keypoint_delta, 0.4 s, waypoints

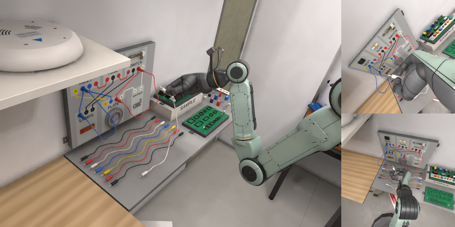R 41 461 812, -83 39 -40, -21 44 87, 0, tips 22 42 129, 25 66 131, 8 54 76, -14 52 67. Base. Camera 790, 7 55 83, 99 -13 0

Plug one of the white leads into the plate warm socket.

R505600523476505561495520561t501505498i501495497m500500500r500499501 B500500500
